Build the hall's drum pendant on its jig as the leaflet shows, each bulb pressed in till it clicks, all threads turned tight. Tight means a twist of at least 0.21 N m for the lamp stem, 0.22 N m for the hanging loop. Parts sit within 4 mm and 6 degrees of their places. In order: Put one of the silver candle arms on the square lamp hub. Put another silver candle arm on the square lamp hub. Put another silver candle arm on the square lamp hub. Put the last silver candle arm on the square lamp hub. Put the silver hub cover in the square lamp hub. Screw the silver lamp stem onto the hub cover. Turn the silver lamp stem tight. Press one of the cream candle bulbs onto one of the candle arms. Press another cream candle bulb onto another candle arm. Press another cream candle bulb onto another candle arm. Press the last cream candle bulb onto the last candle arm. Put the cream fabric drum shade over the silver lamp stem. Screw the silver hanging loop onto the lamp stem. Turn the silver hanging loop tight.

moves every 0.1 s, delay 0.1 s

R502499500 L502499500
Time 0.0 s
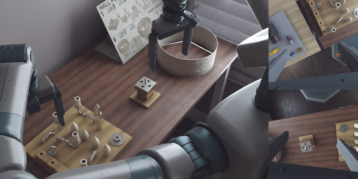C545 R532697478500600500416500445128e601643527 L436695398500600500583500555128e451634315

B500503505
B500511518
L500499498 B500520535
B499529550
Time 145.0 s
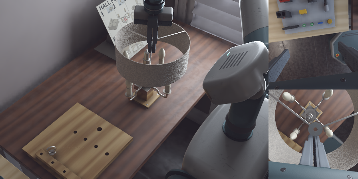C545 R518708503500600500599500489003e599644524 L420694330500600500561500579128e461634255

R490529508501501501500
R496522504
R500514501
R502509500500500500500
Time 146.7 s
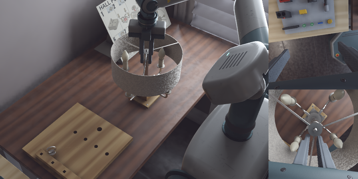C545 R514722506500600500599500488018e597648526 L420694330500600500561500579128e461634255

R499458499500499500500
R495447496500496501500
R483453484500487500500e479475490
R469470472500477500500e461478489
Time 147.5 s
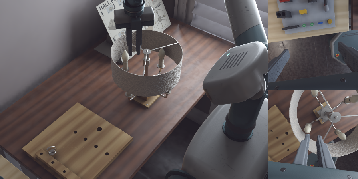C545 R498706493501600500596499526021e576639520 L420695330500600500561500579128e461634255

R451522458500464501500e438508485
R451522458499464501500e439510483
R451522458499464501500
R451522458500464501500
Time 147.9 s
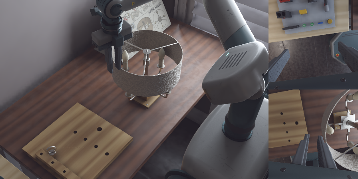C545 R481713479501600500576499565021e554642515 L420694330500600500561500579128e461634255

R451522458500465501500
R451522458500465501503
R451522459499465501500
R451522459499464501500
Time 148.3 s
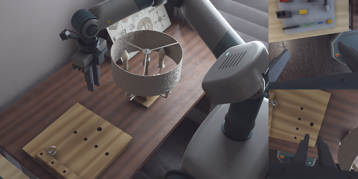C545 R463721465501600500542499591024e533648506 L420695329500600500561500579128e461634255

R451522459500464501500
R451521459500464502500
R451522459500464502500
R452523460500465501500
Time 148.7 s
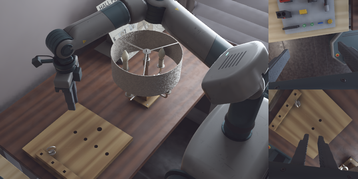C545 R445729450501600500500500600024e516657492 L420695329500600500561500579128e461633255

R456529463500468501500
R462535468500472501500
R473545478500480502500
R484549487500488502500e484532481
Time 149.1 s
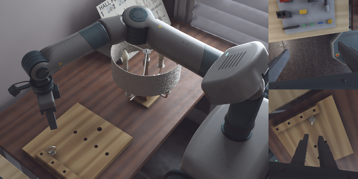C545 R430740438501600500463500593024e503667478 L420695329500600500561500579128e461633255

R493545495e492526491
R498536500
R500521501
R501510501
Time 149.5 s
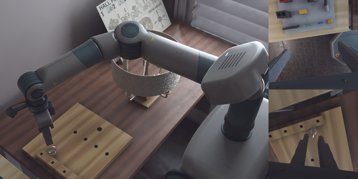C545 R427755436500600500457500590024e501675476 L420694330500600500561500579128e461633255

hold
hold
hold
hold
hold
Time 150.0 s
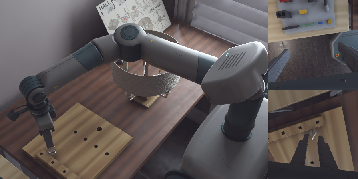C545 R427756436500600500457500590024e501675476 L420695329500600500561500579128e461633255

hold
R502498501
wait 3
R501508500500501500500
R501517500500503500500
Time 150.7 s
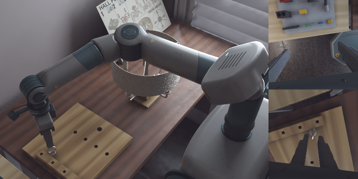C545 R427756436500600500457500590024e501675476 L420695330500600500561500579128e461633255

R502527500
R502531500
R502529500
R501522500
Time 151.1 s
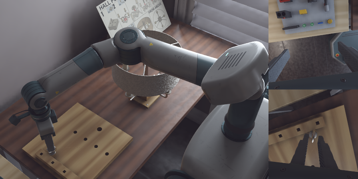C545 R427766436500600500459500591024e500681476 L420695330500600500561500579128e461633255

R501512500
hold
hold
R502499500500500500476
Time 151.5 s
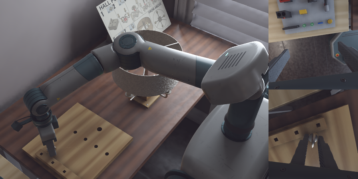C545 R427770436500600500459500591024e500683475 L420695329500600500561500579128e461633255

hold
hold
R501499500
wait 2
R501489500
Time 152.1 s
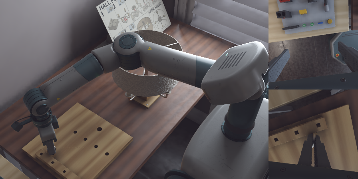C545 R427770436500600500459500591006e500683475 L420694330500600500561500579128e461633255

R502477501
R504459503
R508446506500498500500
R517442513500494500500
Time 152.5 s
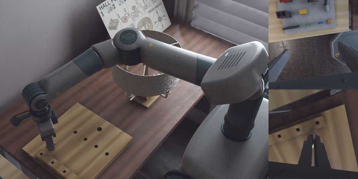C545 R427759436500600500459500591006e501676477 L420695329500600500561500579128e461633255

R526445522500490500500
R535453530499487500500
R540459536499485499500
R543463539500484499500
